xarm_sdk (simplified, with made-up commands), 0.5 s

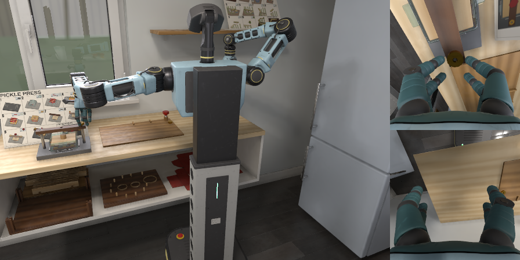R 348 -218 317, 0 0 -100, 0 100 0, 112, tips 19 -66 131, 19 66 131, -19 66 131, -19 -66 131. L 263 591 144, 0 0 -100, 99 -14 0, 36, tips 18 26 131, 19 -26 131, -19 -26 131, -19 26 131. Base. Camera -1174 353 656, 90 -22 -38, -23 -97 1
right.set_servo_cartesian([347.8, -217.8, 316.8, 180.0, -0.1, -180.0])
right.set_gripper_position(850)
right.move_thumb(18.6, -65.9, 131.1)
right.move_index(18.6, 65.7, 131.2)
right.move_middle(-18.6, 65.7, 131.2)
right.move_ring(-18.6, -65.7, 131.2)
left.set_servo_cartesian([263.4, 591.0, 144.1, -179.8, 0.0, 82.0])
left.set_gripper_position(270)
left.move_thumb(18.4, 25.7, 130.8)
left.move_index(18.6, -26.0, 130.9)
left.move_middle(-18.6, -25.7, 130.8)
left.move_ring(-18.6, 25.8, 130.8)
base.move(0.0, 0.0, 0.0)

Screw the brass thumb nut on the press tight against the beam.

right.set_servo_cartesian([348.0, -217.7, 317.0, 179.9, -0.1, -180.0])
left.set_servo_cartesian([282.4, 599.3, 144.0, -180.0, -0.1, 149.2])
left.set_gripper_position(269)
left.move_thumb(18.2, 26.2, 130.9)
left.move_index(18.6, -26.3, 131.0)
left.move_middle(-18.6, -25.8, 130.8)
left.move_ring(-18.6, 26.4, 130.9)
base.move(-0.1, 0.2, 0.0)
